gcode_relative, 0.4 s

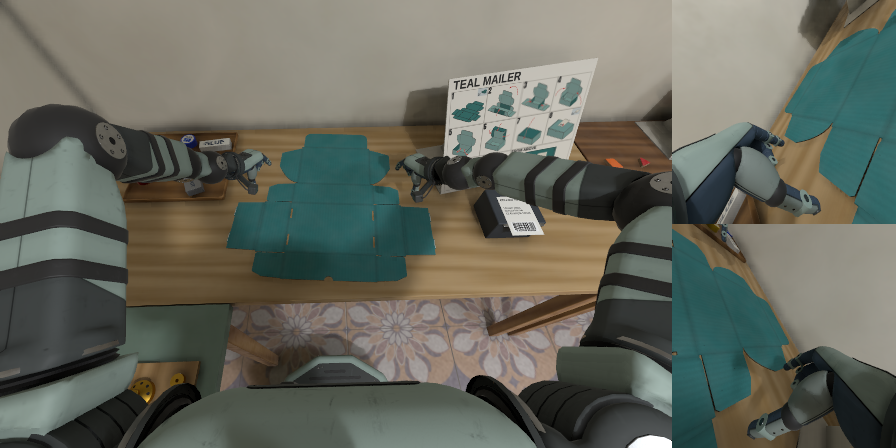R 625 -207 61, 19 8 -98, 90 40 21, 52, tips 13 -5 104, 13 82 105, 5 37 62, -8 34 55. L 655 194 58, 18 -9 -98, -91 37 -20, 52, tips 13 5 104, 13 -83 106, 5 -37 62, -8 -34 56. Base. Head -1 58. Camera 124 -2 644, 53 -1 -85, -2 -100 0

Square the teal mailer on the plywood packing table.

T1 G91 G1 X0.6 Y-6.3 Z-37.9 A0.0 B-0.2 C-1.7 S51.8
T2 G91 G1 X6.8 Y5.0 Z-38.1 A-0.1 B-0.1 C0.3 S51.4
